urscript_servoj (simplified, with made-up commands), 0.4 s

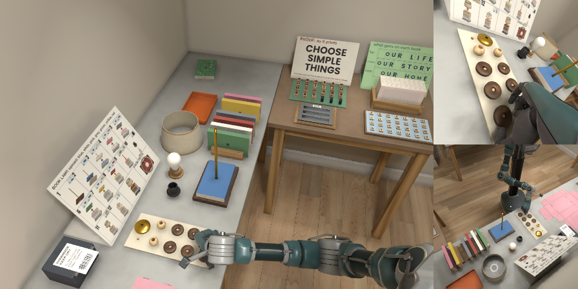R joints 27 24 -36 93 1 -87 67, 585 -173 21, 0 0 -100, 82 -58 0, 30, tips 16 15 108, 16 79 108, 6 43 75, -10 40 66, -22 39 60. Torso joints 720. Base. Camera 247 275 1054, 38 -61 -69, -85 -52 -1
servoj([0.4780, 0.4186, -0.6206, 1.6198, 0.0106, -1.5214, 1.1633])
rq_move(174)
set_thumb([0.016, 0.015, 0.108])
set_index([0.016, 0.079, 0.108])
set_middle([0.006, 0.043, 0.075])
set_ring([-0.010, 0.040, 0.066])
set_little([-0.022, 0.039, 0.060])
set_torso([0.720])
set_base([0.000, 0.000, 0.0000])

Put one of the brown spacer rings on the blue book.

servoj([0.4619, 0.4116, -0.6258, 1.5871, -0.0054, -1.4805, 1.1748])
rq_move(172)
set_index([0.016, 0.078, 0.108])
set_middle([0.006, 0.044, 0.075])
set_little([-0.021, 0.039, 0.059])
